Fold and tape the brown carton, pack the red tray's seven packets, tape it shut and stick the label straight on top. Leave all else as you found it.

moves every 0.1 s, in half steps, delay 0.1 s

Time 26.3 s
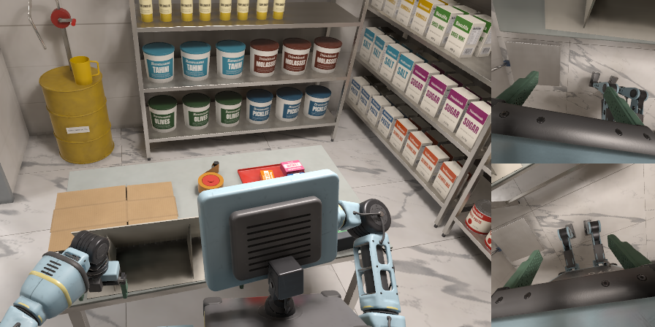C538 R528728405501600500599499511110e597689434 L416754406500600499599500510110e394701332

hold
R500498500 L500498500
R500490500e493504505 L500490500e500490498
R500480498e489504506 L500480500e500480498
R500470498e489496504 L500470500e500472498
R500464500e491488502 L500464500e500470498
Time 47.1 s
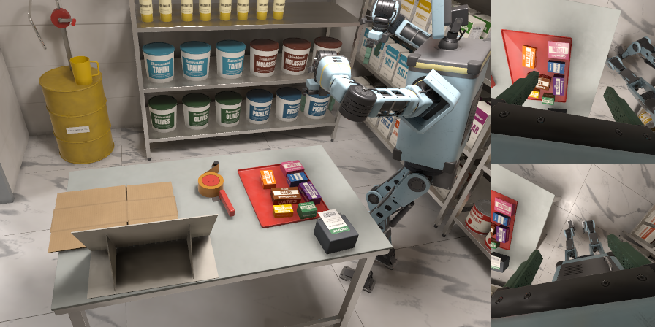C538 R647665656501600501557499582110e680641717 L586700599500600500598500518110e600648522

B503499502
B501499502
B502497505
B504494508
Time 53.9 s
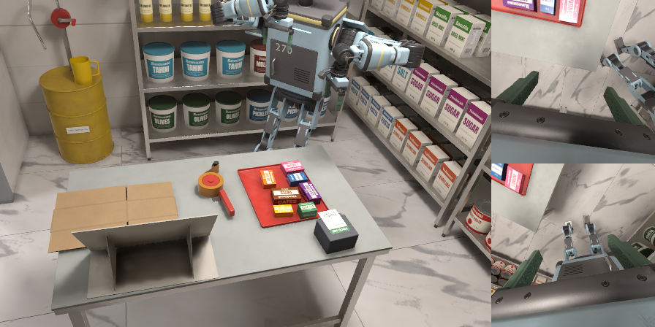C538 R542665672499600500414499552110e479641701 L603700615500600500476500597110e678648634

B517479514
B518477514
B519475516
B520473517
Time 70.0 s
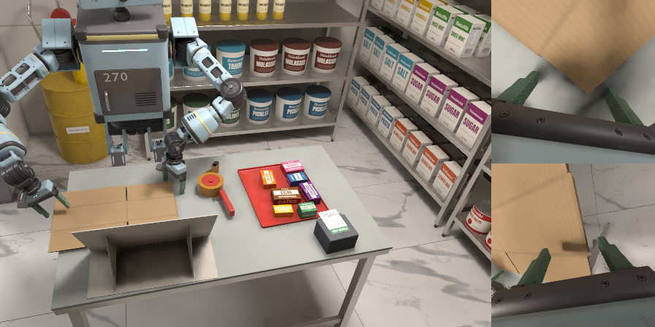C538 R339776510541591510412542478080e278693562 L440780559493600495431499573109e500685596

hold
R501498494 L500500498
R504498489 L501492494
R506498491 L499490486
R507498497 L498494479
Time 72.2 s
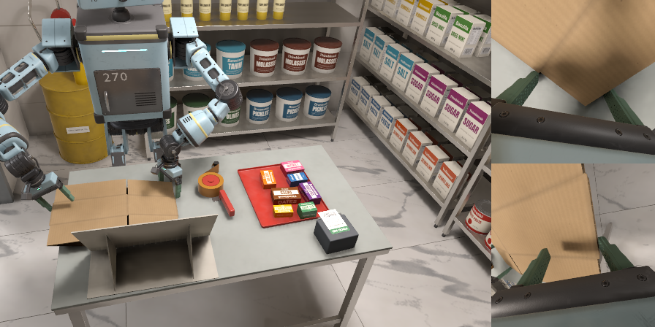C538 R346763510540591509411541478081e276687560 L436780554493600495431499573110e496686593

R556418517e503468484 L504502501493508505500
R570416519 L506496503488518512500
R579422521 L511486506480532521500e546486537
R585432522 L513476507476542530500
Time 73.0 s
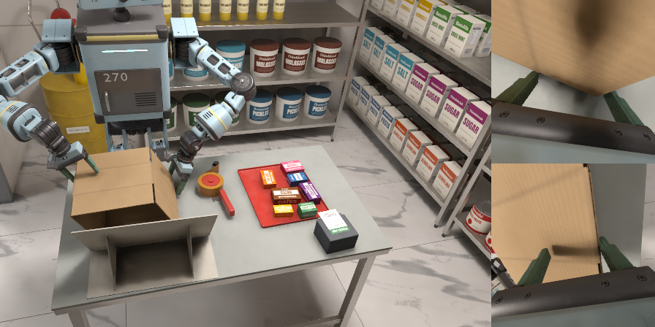C538 R376734517540591509412541478080e289679550 L441773556457589484462498592110e513681609

R587492522 L516466503485520536500e529538573
R595502524502500498500 L525464509487516538500e528546580
R601516527 L539458511486512542500e524538580
R601534527 L554458516486506544500e520530577
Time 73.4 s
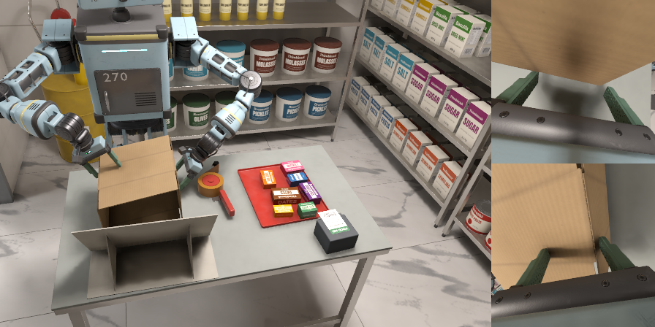C538 R395733522541591510412542479080e304681545 L446765557433572483474499597110e519689625

R600538523 L570460517486502540500e515520570
R591552523 L585470524489502537500e512516557
R570548519 L574478520493502529500
R535528511 L537490511
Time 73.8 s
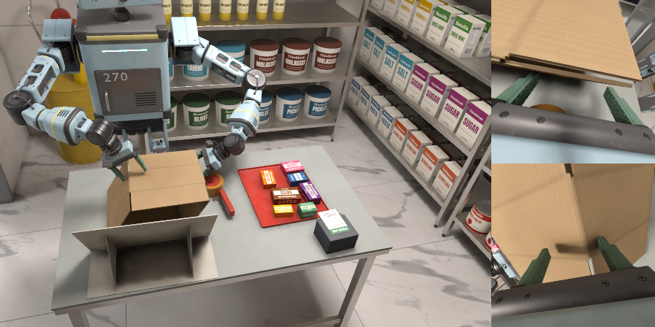C538 R416743527541591510412542479080e321686544 L463758561415549479476500597110e522692638

L506496501
hold
L496502501
hold
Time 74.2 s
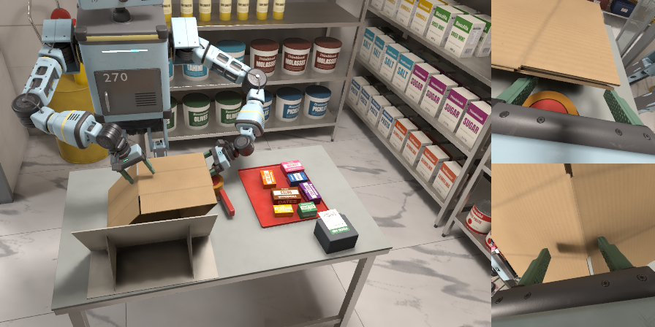C538 R418744528541591510412542479080e322686544 L465757561414546479476500597110e522692639

hold
Re501510504
Re502534513
Re505554519
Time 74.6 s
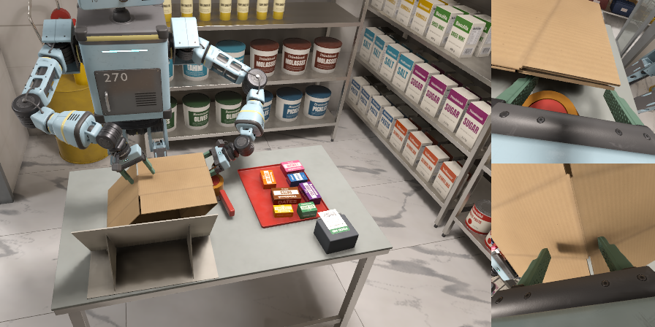C538 R418744527541591510412542479080e322689545 L465757561414546479476500597110e522692638

R502504500e508562524
R500502498e511562527
Re514560531
Re518558532
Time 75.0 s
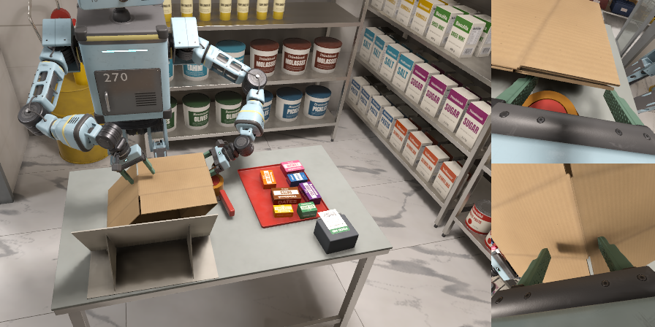C538 R418744527541591510412542478080e325702550 L465757561414546479476500597110e522692638

R500504500e522556535
R500504500e528554538
Re531550538
Re533546539
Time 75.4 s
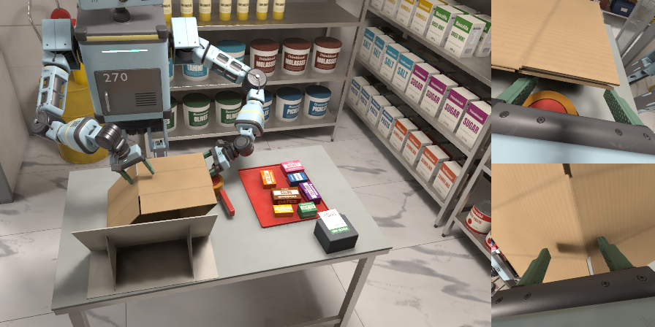C538 R418744527541591510412542478080e331713558 L465757561414546479476500597110e522692638

R500504500e537542542
Re541538544
R500504500e544534545
Re547530543
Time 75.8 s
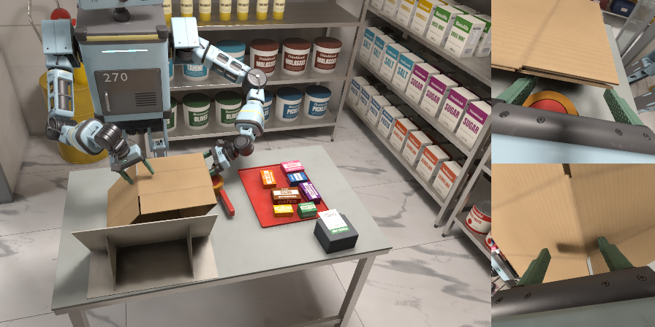C538 R418744527541591510412542478080e339721567 L465757561414546479476500597110e522692638

R500504500e549524544
R500504500e551520544
R500504500e549514542
Re535508529
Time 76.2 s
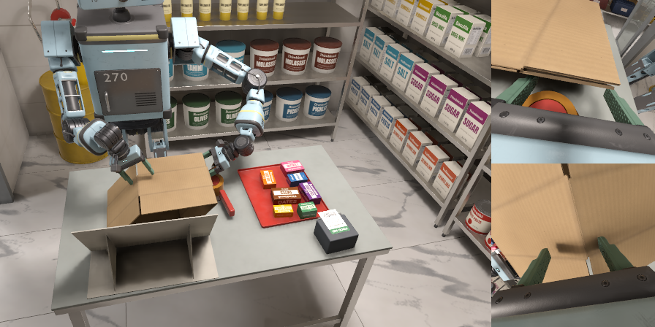C538 R418744527541591510412542478080e350725575 L465757561414546479476500597110e522692638

hold
hold
R487484492507500475500e463510493 L523492496513494508493
R472466485514498450500e427518488 L544486492527486519484e494512499
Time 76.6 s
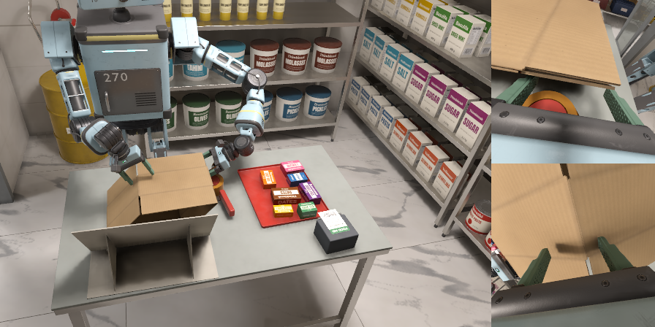C538 R418744527543590511413544478080e349726576 L465757561413545479476498597109e522692638

R463464481517498440500e416518492 L541484479540480526500e485530493
R461472480522502439500e438520507 L524486468547478529492e477540481
R457482480528506440500e464522520 L510486459551478532500e471544472
R455492481531508443500e479522525 L498488457553478534491e467546467
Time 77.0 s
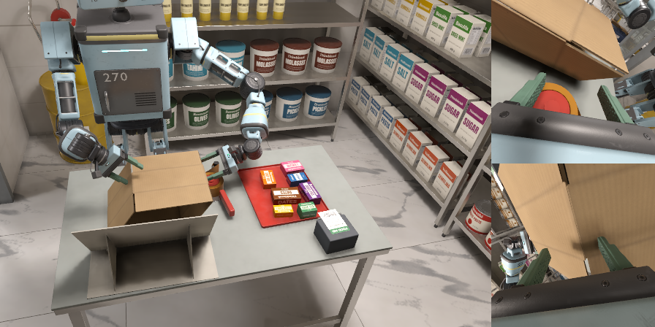C538 R410737523577561521440579488080e335730577 L473753556409535478466463586086e517700635

R453496479533508445500e488514518 L486488455553480534500e464544467
R451502479536508448500e494508509 L480488456553482532494e460544466
R448510476541506455500e494498497 L476488457555486533500e456542465
R446522472543506463485 L473490458555488533496e454538463
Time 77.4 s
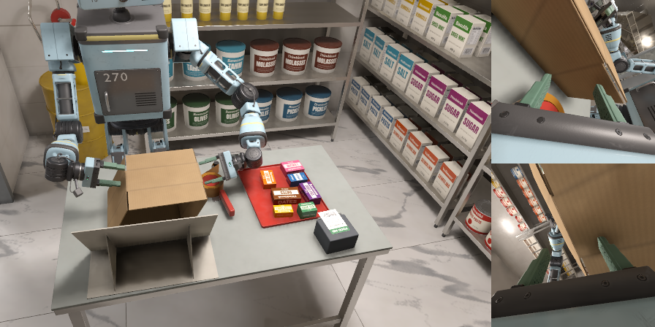C538 R400737519594519527476596515080e333732579 L470750546405521476469425558071e509709627

R445540467544504482500 L470488456555490535500e453532459
R449552466539502497500 L468488455555490535500e454522455
R468534478524500502500 L468488455555492533500e454516455
R489512492 L471486458551494532500e455512457
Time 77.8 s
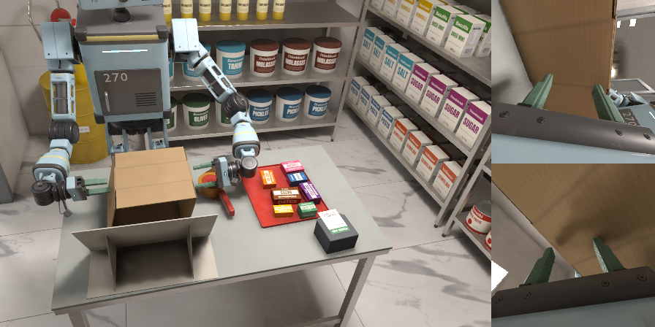C538 R389745512597500526489589544065e330727572 L464748536403506475488403520067e498714618

R500506502502500502500 L482496476533496520500e473508472
L496498491511498506497e492502490
Le500500498
L500500500500500500500
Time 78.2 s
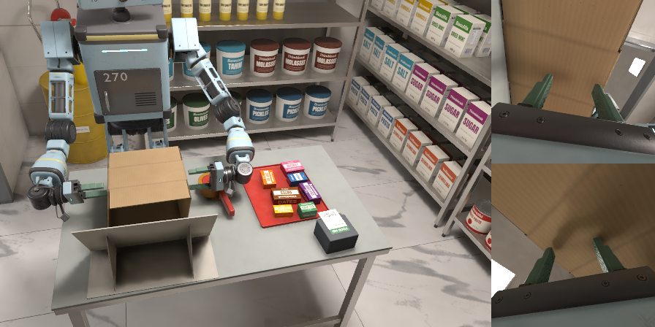C538 R388746512597500526488588545065e329727572 L461747532404500473500400500064e495715614

hold
hold
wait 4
R502502500
hold
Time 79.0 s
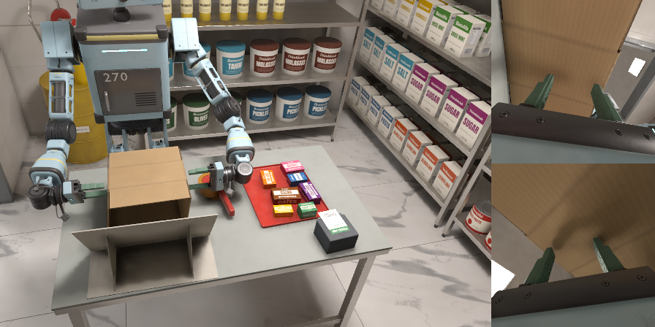C538 R388746512596500526488588545065e329727572 L461747532404500474500400500064e495715614

hold
hold
R490500498 L481500494
R481502494 L461500489
R477502492 L452500485
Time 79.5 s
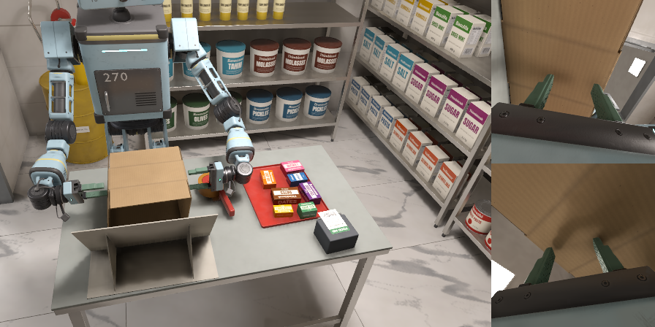C538 R387746512596500526488588545065e328727571 L458747531404500474500400500064e494716614

R483502495 L456502486
R498502500 L467502490
R508500501 L481500494
R510500502
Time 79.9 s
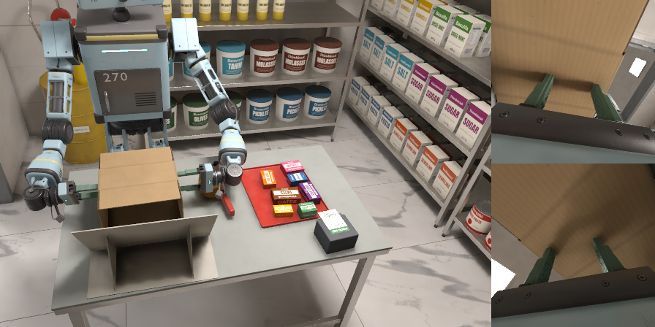C538 R384747511596500526488588545065e327726570 L450747529404500473500400500064e492718614

R510500502
L490498500500502502500
hold
hold
R512474502504502501500 L486472497504502503500
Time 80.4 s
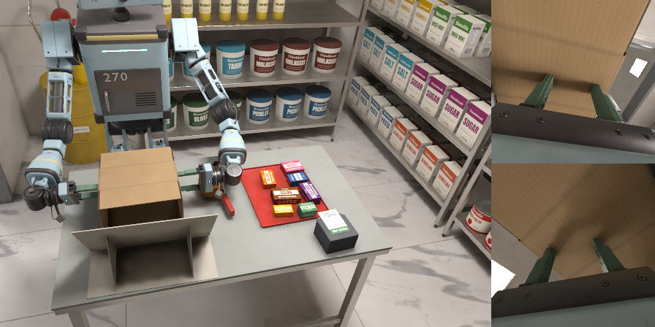C538 R384747511596500527487588545065e327726570 L450747529404501473499400500064e492718614

R514446503510502502500 L483446495509502504500
R510426502526500505500 L479424492525500509500e532482514
R504420499543498510500e495504503 L471420493540500514500
R496426499553498512500e488502500 L463424493550500517500e519490510
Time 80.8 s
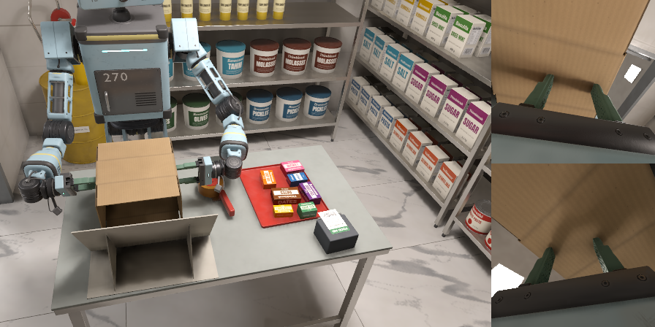C538 R383733510597501526483578560065e326727572 L449733528404501473504402482064e499714617

R490438500557498513500e478500498 L456438496556500519500e509496508
R485456503559498513500e472498499 L453454499557500519500
R483470505558498515500 L449468501557500519500
R480486508556498515500 L447484502556498519500e493508503
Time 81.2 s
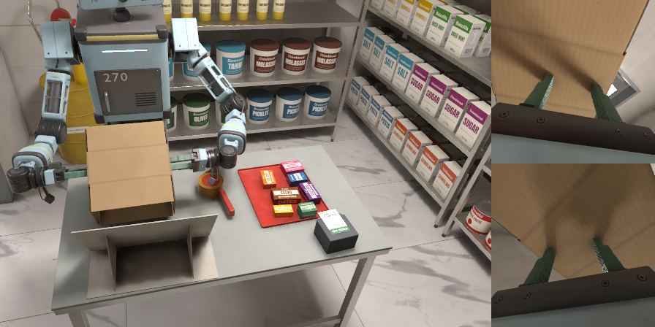C538 R377723509596501527475543587065e319726571 L443723528404501473516419443064e501712619

R478496508556498515500e466502506 L444498506556498519500e489516504
R478510510558498515500e462504507 L444510508557500519500
R477522512558498515500e473506511 L444520508557500519500
R479530512556498515500e483506513 L446528508557498519500e479522504
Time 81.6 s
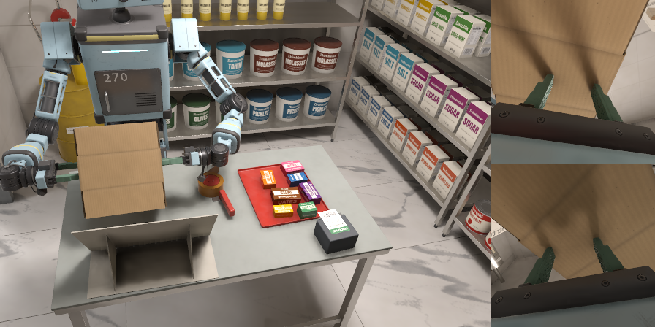C538 R369725510596501528472500596065e311726572 L434725529404500472525453415064e501714620

R483536513558500515500 L450536509557498519500e475526505
R488544512558500515500 L454544508557498519500e477522502
R494542511554500514500 L460542505554498516500e475524501
R505526507535500509500 L469526502535500511500e477520502
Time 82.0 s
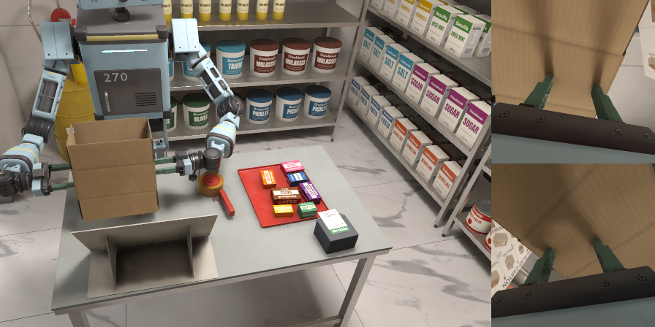C538 R362733512596500529474458587065e308726573 L428733531404500471529494404064e497719621

R513510507
hold
R517502505500500500500
L482500499
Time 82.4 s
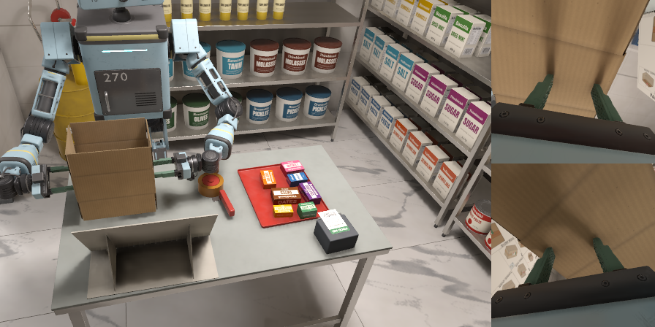C538 R362735512596501529475453585065e307726573 L427735532404500471529500404064e496720621

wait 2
B500500501
B499500504
B498499507
B496498509
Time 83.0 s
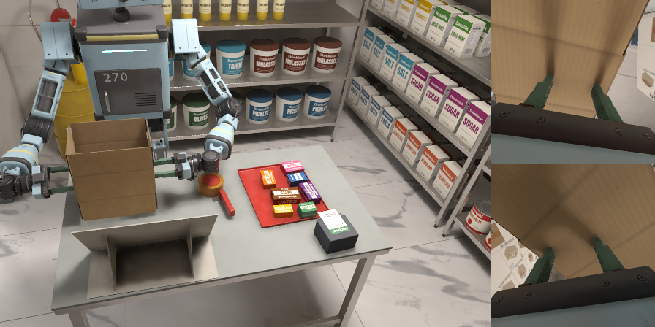C538 R363735512595501530474453584065e308726572 L428735532404500470530500404064e496720623

B495498511
B495499513
B495499514
B495498516
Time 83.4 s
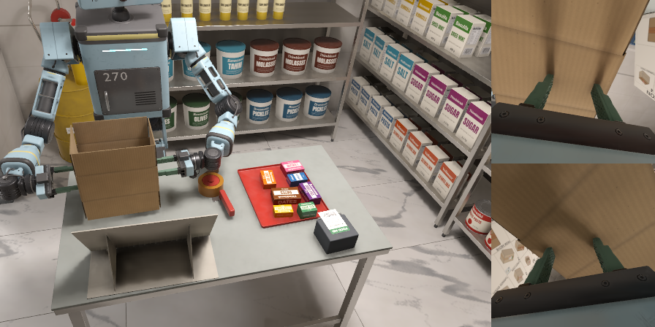C538 R366735513594501533471453583065e309726571 L431735536406500467533500406064e495720629

B494498517
B494498517
B494498516
B494498515
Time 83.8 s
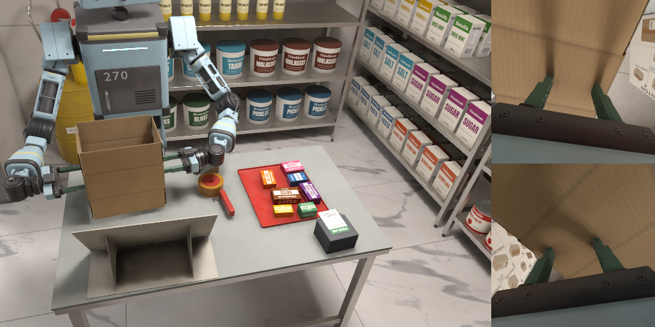C538 R371735515592501538467453582065e312726570 L435735540407500462538500407064e494720637

B494498514
B495498513
B496498512
B497499510
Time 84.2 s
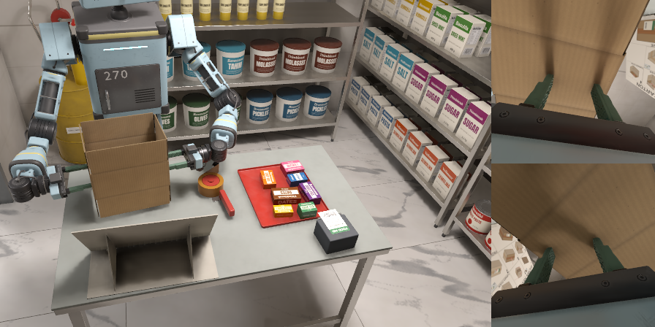C538 R375735517591501542463453580065e313726569 L437735545409500459541500409064e493720643

B498499507
B498499504
hold
B499500501
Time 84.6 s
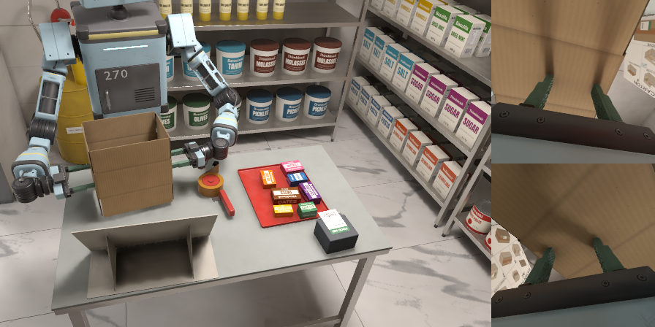C538 R377735517590501544462453580065e314726568 L439735546410500457543500410064e492720645

B499500503
B498500506
B497499508
B496498510
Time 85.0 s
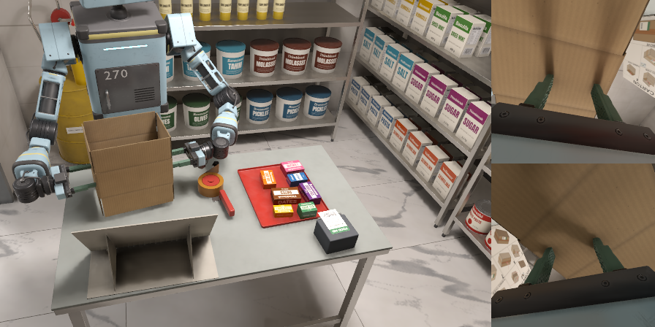C538 R378735518589501545461453579065e315726568 L440735548410500456544500410064e492720648

B496498512
B495499513
B495498515
B494498516
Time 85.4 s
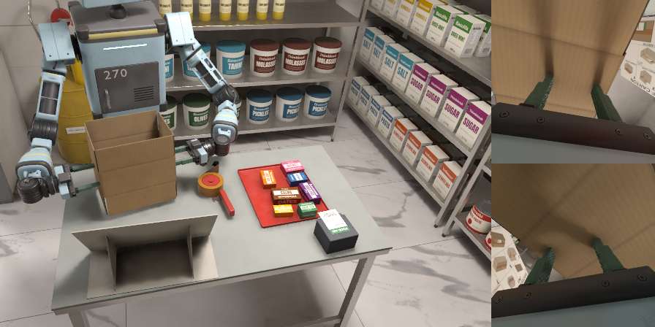C538 R381735519588501548458453578065e316726567 L442735551412500453547500412064e490720654

B494498517
L483498495 B494498517
B494498517
B494498516
